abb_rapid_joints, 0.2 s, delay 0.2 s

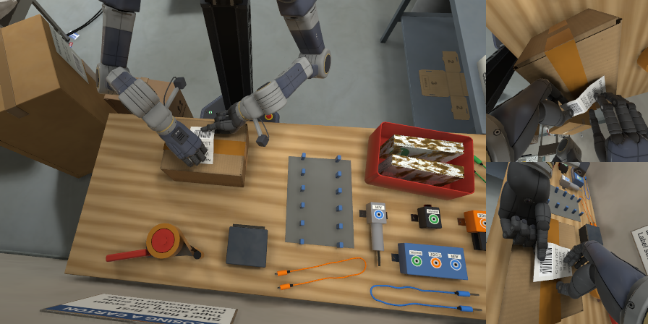R joints 23 44 -56 100 -133 94 170, 443 -36 183, -9 -15 -98, 50 85 -18, 44, tips 15 17 124, 21 76 125, 4 76 125, -12 77 121, -27 79 110. L joints 63 23 -81 113 62 -86 144, 383 -1 188, 22 -97 -12, 19 -8 98, 0, tips 15 -41 124, 17 -53 125, 6 -44 67, -10 -42 60, -21 -40 55. Torso joints 643. Base. Camera 723 190 926, -32 -9 -94, -11 99 -5
T_ROB_R: MoveAbsJ [23.1,44.4,-55.6,100.0,-132.6,94.4,170.2], vmax, fine, tool0;
T_ROB_R: g_MoveTo 43.7;
T_ROB_R: Set_thumb [14.8,17.2,124.3];
T_ROB_R: Set_index [21.3,75.8,125.1];
T_ROB_R: Set_middle [4.4,75.9,125.0];
T_ROB_R: Set_ring [-12.3,76.8,121.3];
T_ROB_R: Set_little [-27.2,79.5,109.5];
T_ROB_L: MoveAbsJ [63.2,22.5,-81.2,113.4,62.3,-85.7,143.6], vmax, fine, tool0;
T_ROB_L: g_MoveTo 0.0;
T_ROB_L: Set_thumb [15.0,-40.7,124.2];
T_ROB_L: Set_index [16.8,-52.6,125.2];
T_ROB_L: Set_middle [6.4,-43.8,67.3];
T_ROB_L: Set_ring [-9.7,-41.7,59.7];
T_ROB_L: Set_little [-21.4,-40.4,54.7];
Set_torso [642.6];
Set_base [0.0,0.0,0.0];

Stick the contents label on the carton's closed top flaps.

T_ROB_R: MoveAbsJ [24.1,42.4,-56.9,99.5,-134.2,92.5,168.8], vmax, fine, tool0;
T_ROB_R: g_MoveTo 43.9;
T_ROB_R: Set_thumb [15.0,17.3,124.1];
T_ROB_R: Set_index [21.3,75.1,125.2];
T_ROB_R: Set_middle [4.4,75.5,124.6];
T_ROB_R: Set_ring [-12.3,76.7,121.3];
T_ROB_R: Set_little [-27.2,79.3,109.5];
T_ROB_L: MoveAbsJ [63.0,22.6,-81.1,113.3,62.3,-85.6,143.6], vmax, fine, tool0;
T_ROB_L: g_MoveTo 0.5;
T_ROB_L: Set_thumb [14.7,-45.2,122.7];
T_ROB_L: Set_index [17.2,-48.6,123.2];
T_ROB_L: Set_middle [6.4,-43.8,67.2];
T_ROB_L: Set_ring [-9.8,-41.0,60.1];
T_ROB_L: Set_little [-21.1,-40.4,54.7];
Set_base [0.1,0.0,0.0];
